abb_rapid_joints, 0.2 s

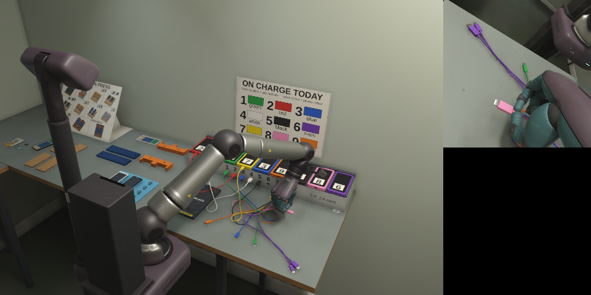R joints 27 56 -5 54 -6 105 162, 487 -293 878, 1 1 -100, -97 24 0, 0, tips 17 37 106, 19 51 108, 7 44 71, -9 41 64, -21 40 57. Torso joints 594. Base. Camera -622 -645 1802, 76 43 -49, 49 -87 0
MoveAbsJ [27.5,55.9,-4.9,54.1,-6.2,105.3,162.5], vmax, fine, tool0;
g_MoveTo 0.0;
Set_thumb [17.4,37.3,106.4];
Set_index [19.2,51.4,108.5];
Set_middle [6.7,43.8,71.4];
Set_ring [-9.4,40.7,63.6];
Set_little [-21.0,39.7,57.0];
Set_torso [593.7];
Set_base [0.0,0.0,0.0];

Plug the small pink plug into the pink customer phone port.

MoveAbsJ [26.2,55.2,-4.8,48.5,-11.1,109.7,153.6], vmax, fine, tool0;
Set_thumb [17.7,41.3,103.8];
Set_index [19.7,47.5,105.4];
Set_middle [6.6,43.8,71.9];
Set_ring [-9.5,40.8,64.1];
Set_little [-20.8,39.7,56.8];
Set_base [0.0,0.1,0.0];
